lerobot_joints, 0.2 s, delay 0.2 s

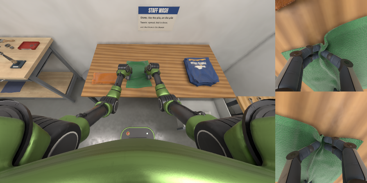R joints -9 29 59 14 -52 157, 692 -109 837, -2 -1 -100, -89 -45 2, 10, tips 0 -12 141, 12 15 144, -12 15 143. L joints -11 27 62 11 -52 162, 681 91 838, -2 2 -100, 90 -43 -3, 1, tips 0 8 143, 12 -10 145, -12 -10 145. Torso joints 678. Base. Head 0 63. Camera 98 0 1663, 45 0 -89, 0 -100 0
{"right_j1.pos": -8.6, "right_j2.pos": 29.1, "right_j3.pos": 59.3, "right_j4.pos": 13.9, "right_j5.pos": -51.8, "right_j6.pos": 157.0, "right_grip.pos": 8, "right_thumb_x.pos": 0.0, "right_thumb_y.pos": -11.6, "right_thumb_z.pos": 140.7, "right_index_x.pos": 11.5, "right_index_y.pos": 15.1, "right_index_z.pos": 143.7, "right_middle_x.pos": -11.5, "right_middle_y.pos": 15.1, "right_middle_z.pos": 143.4, "left_j1.pos": -10.9, "left_j2.pos": 27.4, "left_j3.pos": 62.2, "left_j4.pos": 10.9, "left_j5.pos": -52.2, "left_j6.pos": 161.7, "left_grip.pos": 1, "left_thumb_x.pos": 0.0, "left_thumb_y.pos": 8.5, "left_thumb_z.pos": 142.6, "left_index_x.pos": 11.5, "left_index_y.pos": -9.6, "left_index_z.pos": 144.9, "left_middle_x.pos": -11.5, "left_middle_y.pos": -9.9, "left_middle_z.pos": 144.7, "t1.pos": 677.8, "forward.pos": 0.0, "left.pos": 0.0, "turn_left.pos": 0.0, "pan.pos": -0.1, "tilt.pos": 63.0}

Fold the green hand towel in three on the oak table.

{"right_j1.pos": -8.6, "right_j2.pos": 29.2, "right_j3.pos": 59.1, "right_j4.pos": 13.9, "right_j5.pos": -51.7, "right_j6.pos": 157.0, "right_grip.pos": 24, "right_thumb_x.pos": 0.0, "right_thumb_y.pos": -25.1, "right_thumb_z.pos": 145.8, "right_index_x.pos": 11.5, "right_index_y.pos": 23.8, "right_index_z.pos": 146.7, "right_middle_x.pos": -11.5, "right_middle_y.pos": 23.8, "right_middle_z.pos": 146.4, "left_j1.pos": -10.9, "left_j2.pos": 27.5, "left_j3.pos": 61.9, "left_j4.pos": 11.0, "left_j5.pos": -52.0, "left_j6.pos": 161.6, "left_grip.pos": 0, "left_thumb_x.pos": 0.0, "left_thumb_y.pos": -9.6, "left_thumb_z.pos": 132.6, "left_index_x.pos": 11.5, "left_index_y.pos": 5.3, "left_index_z.pos": 138.0, "left_middle_x.pos": -11.5, "left_middle_y.pos": 4.9, "left_middle_z.pos": 138.5, "t1.pos": 677.6, "forward.pos": 0.0, "left.pos": 0.0, "turn_left.pos": 0.0, "pan.pos": -0.1, "tilt.pos": 63.0}
